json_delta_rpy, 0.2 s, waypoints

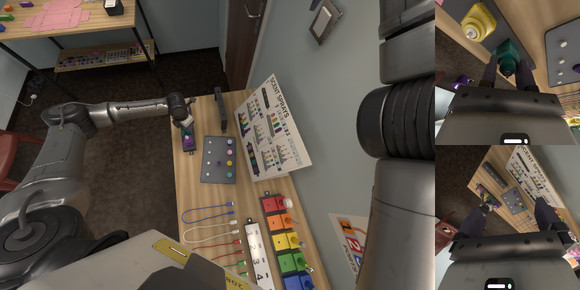R 640 44 591, 22 10 -97, 0 -99 -10, 94. L 472 314 97, 0 0 -100, -25 -97 0, 36. Base. Head 24 69. Camera 211 23 750, 33 15 -93, 40 -91 0

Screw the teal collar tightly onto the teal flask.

{"right": {"position": {"x": 0.0, "y": 0.1, "z": 0.0}}, "left": {"position": {"x": 0.1, "y": -0.1, "z": 0.1}, "rotation": {"roll": 0.0, "pitch": 0.0, "yaw": 26.5}}, "base": {"forward": -0.1, "left": -0.1, "turn_left": 0.0}}
